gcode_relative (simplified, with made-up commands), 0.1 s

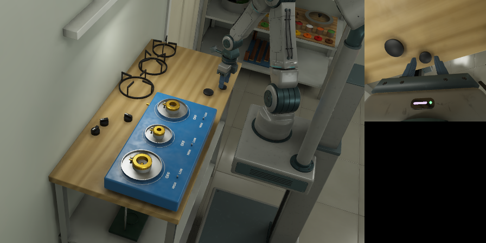R 317 -276 34, 0 0 -100, -25 -97 0, 47. Base. Camera 143 1412 1246, 15 -74 -66, -95 -29 11

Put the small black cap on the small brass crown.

G91 G1 X0.0 Y0.0 Z-4.0 A0.1 B-0.2 C0.0 S46.8
